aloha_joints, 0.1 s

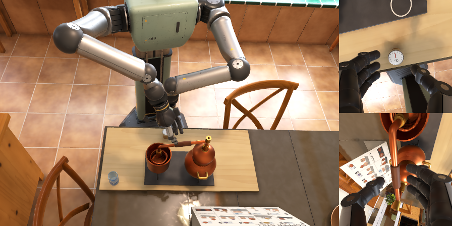R joints 123 29 -124 116 -42 -6 10, 580 -51 1110, 43 30 -85, -89 31 -34, 41, tips 0 -30 145, 23 28 147, 0 29 146, -23 29 147. L joints 84 7 -109 109 -71 -19 -110, 391 -30 888, 11 -5 -99, -50 -86 -1, 57, tips 0 38 145, 23 -36 147, 0 -37 147, -23 -37 147. Torso joints 816. Base. Camera 1147 -277 2164, -54 18 -82, 24 97 5
[1.468, 0.117, -1.907, 1.897, -1.240, -0.329, -1.913, 0.46, 0.000, 0.038, 0.145, 0.023, -0.036, 0.147, 0.000, -0.037, 0.147, -0.023, -0.037, 0.147, 2.154, 0.510, -2.169, 2.023, -0.732, -0.099, 0.168, 0.32, 0.000, -0.030, 0.145, 0.023, 0.028, 0.147, 0.000, 0.029, 0.146, -0.023, 0.029, 0.147, 0.816, 0.000, 0.000, 0.000]

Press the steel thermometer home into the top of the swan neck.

[1.466, 0.117, -1.909, 1.893, -1.237, -0.330, -1.917, 0.46, 0.000, 0.039, 0.145, 0.023, -0.036, 0.147, 0.000, -0.037, 0.147, -0.023, -0.037, 0.147, 2.159, 0.560, -2.177, 2.052, -0.761, -0.096, 0.032, 0.33, 0.000, -0.030, 0.145, 0.023, 0.029, 0.147, 0.000, 0.029, 0.147, -0.023, 0.029, 0.146, 0.817, 0.000, 0.000, 0.000]
